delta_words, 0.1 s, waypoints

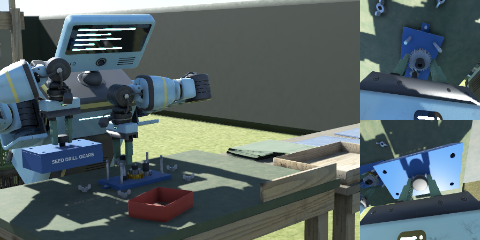R -356 311 1701, 0 100 2, -75 1 -66, 35. L -193 408 1856, 1 100 0, -66 0 75, 52. Base. Camera 490, 0 15 99, 100 2 0

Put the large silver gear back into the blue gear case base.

R up 3 away 1 tipaway 0 close 10 L right 0 tipaway 0 close 10 B500500500
